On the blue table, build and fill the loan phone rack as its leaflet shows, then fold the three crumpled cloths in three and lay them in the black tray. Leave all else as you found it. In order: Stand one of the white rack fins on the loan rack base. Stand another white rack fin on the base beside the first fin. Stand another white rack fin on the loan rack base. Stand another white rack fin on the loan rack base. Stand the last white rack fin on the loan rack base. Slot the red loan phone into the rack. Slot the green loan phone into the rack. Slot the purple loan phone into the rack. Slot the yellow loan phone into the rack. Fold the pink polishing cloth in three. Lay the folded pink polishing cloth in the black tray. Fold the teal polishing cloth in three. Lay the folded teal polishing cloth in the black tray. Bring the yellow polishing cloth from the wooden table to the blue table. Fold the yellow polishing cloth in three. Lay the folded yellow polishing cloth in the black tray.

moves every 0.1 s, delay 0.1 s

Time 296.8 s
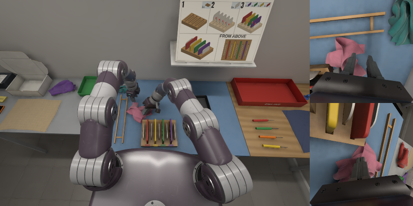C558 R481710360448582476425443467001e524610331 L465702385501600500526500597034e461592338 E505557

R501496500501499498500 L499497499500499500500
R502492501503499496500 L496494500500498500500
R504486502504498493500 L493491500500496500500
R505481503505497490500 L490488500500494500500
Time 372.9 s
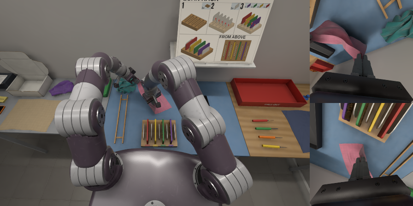C558 R500680364508599514420514442002e515571317 L472671399540587528436504577006e451579328 E505557

R514476500502484497500 L496479483494485497500
R513477500503484497500 L497480482495486497500
R512478500503484497500 L497481481495486498500
R511478500502484497500 L497481480495486498500
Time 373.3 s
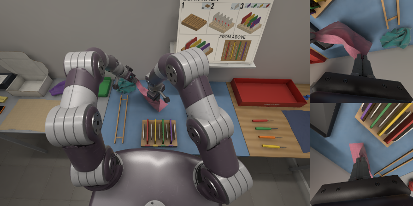C558 R505670364507598519437520425002e520562313 L469663392537588530421512560006e451569321 E505557

R511478501502484497500 L498482480495486498500
R510480500502485497500 L499483480495486498500
R509481500502485497500 L500484479495487498500
R508481500502485497500 L500484479495487498500
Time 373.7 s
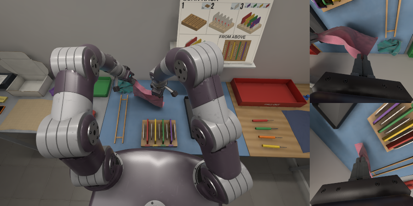C558 R509661365506597524458524413002e524555308 L468655383533589532410519540006e452559312 E505557

R508482500502486497500 L500484480495487498500
R507483500503487497500 L501486480495488498500
R506484499502487498500 L501487480496489498500
R504485499502488498500 L502487481496490499500
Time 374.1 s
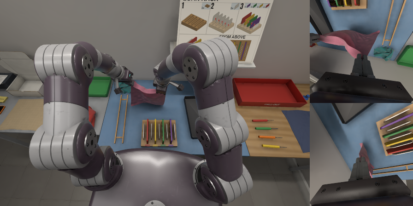C558 R512654365505596528479529407002e528550304 L468649375529590532405524521006e453552304 E505557

R504486499502489498500 L502488483496491499500
R504487497501493499500 L502490487497494499500
R503488494 L503490490
R502490492 L503491492
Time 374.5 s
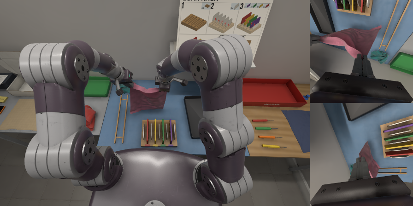C558 R514648365503595531492531405002e530546300 L468644369527591531404526509006e454547297 E505557

R502491493 L502492493
R502494496 L501495496
hold
hold
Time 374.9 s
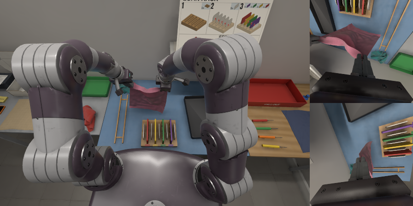C558 R514645363503595531492531405002e532544297 L469642367527591531404526509006e454545294 E505557

R500500499
hold
hold
hold
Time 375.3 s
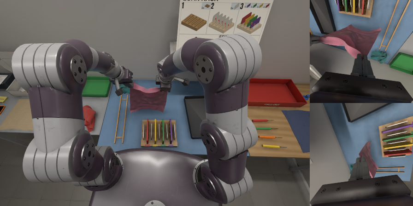C558 R514645363503595530492531405002e532544297 L469642367527591531404526509006e454545294 E505557

hold
hold
hold
hold
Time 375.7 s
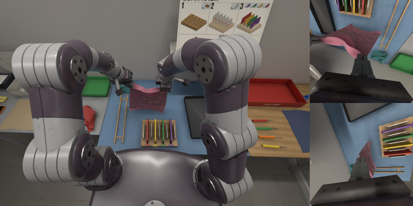C558 R514645363503595530492531405002e532544297 L469642367527591531404526509006e454545294 E505557

hold
hold
hold
hold
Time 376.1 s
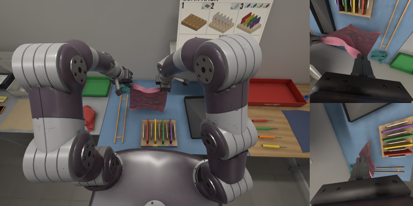C558 R514645363503595530492531405002e532544297 L469642367527591531404526509006e454545294 E505557

hold
hold
hold
hold
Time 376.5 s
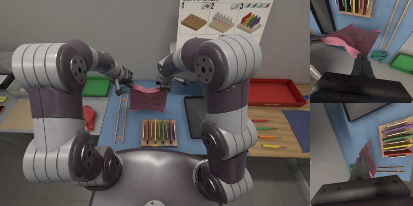C558 R514645363503595530492531405002e532544297 L469642367527591531404526509006e454545294 E505557

hold
hold
hold
hold
R500500498 L500503498
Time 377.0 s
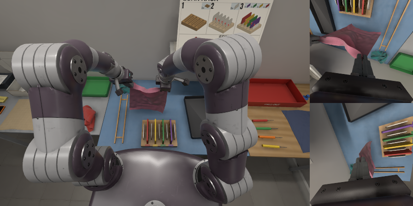C558 R514645363503595530492531405002e532544297 L469642367527591531404526509006e454545294 E505557

R500502497501500499500 L498508497501500500500
R499504495502500499500 L496514495
R498506493503500500500 L495519494501500499500
R498507494504499500500 L495523494502500499500
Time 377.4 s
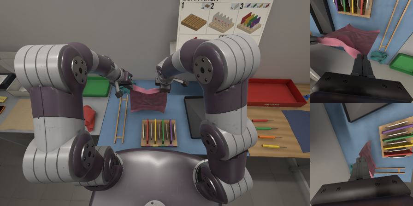C558 R514647362504595532492532406002e531544297 L468645366527591531404526509006e454546295 E505557

R499509497503499500500 L496523497502501499500
R500514505503500500500 L498523505
R501520515504500500500 L500524513501501499500
R502524523504500500500 L501524521
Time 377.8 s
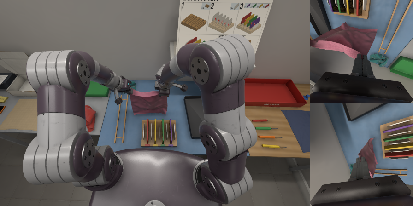C558 R513651362504593536492536407002e529546299 L466656366529590532404527511006e452553300 E505557

R502526526504500500500 L501524525502500499500
R502526528504500500500 L502524525502500499500
R503526528505500500500 L502524525502501499500
R503525527505500499500 L502523525502501499500
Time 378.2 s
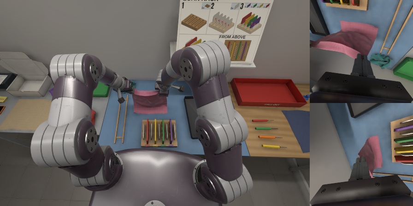C558 R514663372504591541492541409002e527555309 L466668375531589533405529512006e451563310 E505557

R502525528505500499500 L502523525502500499500
R503525528505500500500 L503523525502500499500
R503525528505500500500 L503523526503501499500
R503525528504500500500 L503522525
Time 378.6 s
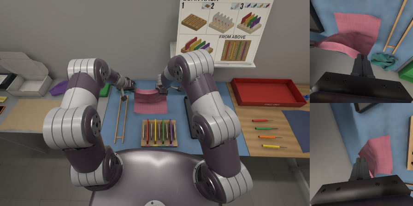C558 R515676385505589546493546412002e526568319 L467679387533588534406530514006e451575321 E505557

R503525528504500500500 L502522524502500499500
R503525528504500500500 L502521525502500499500
R503524528504500500500 L502521525502501499500
R503524528504500500500 L503522525502501499500
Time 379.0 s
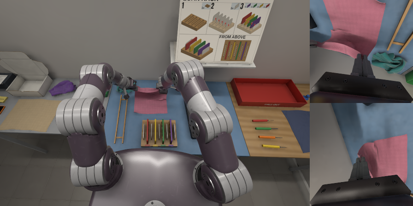C558 R516688396505586550493550414002e526583326 L468689398535587536406531515006e451588329 E505557

R503525528504500500500 L503522525502500499500
R503525528505500500500 L503522525502500499500
R503523527 L502520524502500499500
R502517521503500500500 L502516518502500499500
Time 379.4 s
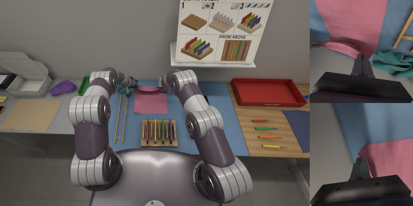C558 R517699408505584554493554416002e527600331 L469700409537586537407532517006e451603336 E505557

R502510513503499500500 L502510511
R501504506 L501503505
L501499501501500500500
hold
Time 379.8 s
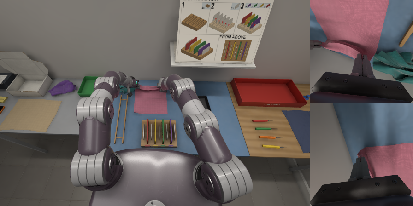C558 R518706415505582556493557418002e528611332 L470706414538585538407533518006e451612338 E505557

hold
R502499497 L500499497499500500500
R502500495499500499500 L501500495
R502501492497500499500 L501500492497500499500
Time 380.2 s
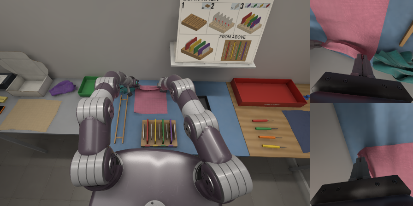C558 R518706415505582557493557418002e528611333 L470706414538585538407533518006e451612338 E505557

R501502489496499500500 L501501488496500499500
R502503488496498500500 L500502487496500499500
R502503488496498500500 L501502487495500499500
R502503488496499499500 L501503488495499499500
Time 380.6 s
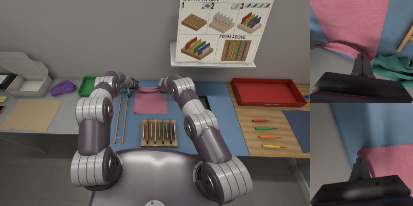C558 R518707412504585552495552415002e528609333 L470707411539586534408535516006e450611338 E505557

R502504488495499499500 L500503488495499499500
R502506488495498500500 L500506487495500499500
R502508487496498500500 L501508487496500498500
R502510487496498499500 L501509488496500498500
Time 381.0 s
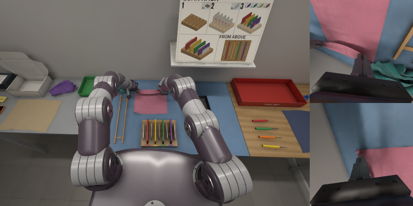C558 R519709408504589546497546411002e528609333 L470709406540588527408538513006e450611338 E505557

R502510488495498499500 L501510488495500499500
R502510489495499500500 L501510488495499499500
R502509489496499500500 L501509489496499499500
R501506491497499500500 L501507490
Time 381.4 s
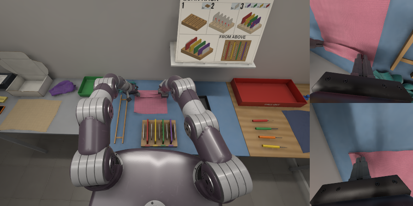C558 R519714403504592540500540408002e529611333 L470714401542588521409541509006e449614338 E505557

R501504493498499500500 L501504493498500500500
hold
hold
hold
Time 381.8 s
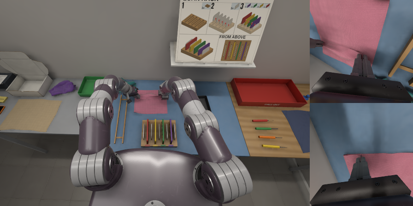C558 R519716401503593537501537407002e529612333 L470716398542589518409542508006e449615338 E505557

R501499499500500500510 L500499498500500500510
R501499499500500500506
L501498499
R500498498
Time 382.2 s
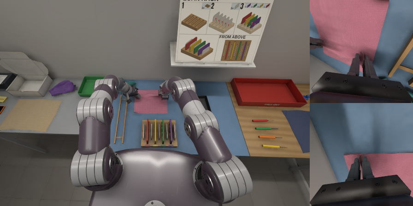C558 R520716401503593537501537407006e529612333 L470716398542589518409542507016e449615338 E505557

hold
L500499499501500500492
hold
L501498499500500500500
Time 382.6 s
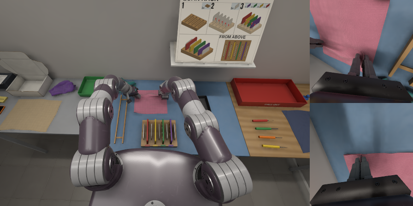C558 R519716401503593537501537407007e529611333 L470716398542589519409542508007e449615338 E505557

R501499499500500500514 L501498499500500500508
L500497498
R501497498500500500511 L498495498
R500492497 L493491498
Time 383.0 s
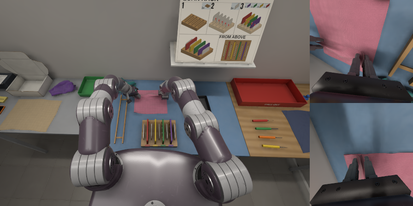C558 R519716401503593537501537407021e529612333 L470716398542589519409542508015e449615338 E505557

R500488495 L489487498500500500503
R500483494 L488485498
R500482493 L489486496500502501503
R500484492499500500500 L494489493501508503500
